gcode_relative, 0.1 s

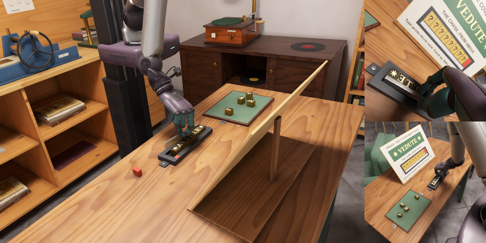R 456 -249 49, 3 -14 -99, 100 -1 3, 4, tips 15 35 124, 23 55 125, 7 55 125, -10 42 58, -22 41 53. Base. Camera 973 -860 528, -57 67 -48, 79 61 -9

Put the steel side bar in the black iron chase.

G91 G1 X0.6 Y1.9 Z0.5 A0.0 B0.0 C0.0 S0.0
